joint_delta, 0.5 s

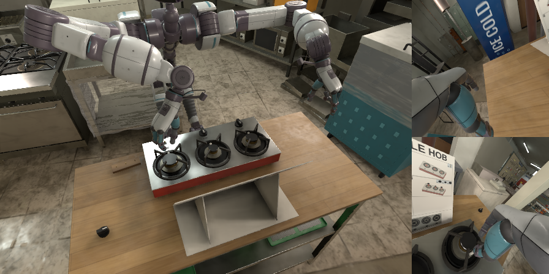R joints 152 34 -123 116 -101 95 -46, 692 -177 171, 2 -5 -100, 52 -85 5, 12, tips 21 35 154, 23 81 155, 8 54 92. L joints 149 84 -116 111 68 -64 47, 688 526 159, 0 0 -100, -97 -25 0, 68, tips 22 2 153, 21 -118 154, 9 -54 93. Torso joints 402. Base. Camera 1336 -237 817, -68 22 -70, 33 94 -2

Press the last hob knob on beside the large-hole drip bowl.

R441678538475312366170499t500500500i500500500m500500500 L499500499499499501500499t500500500i500500500m500500500 T501 B500500500
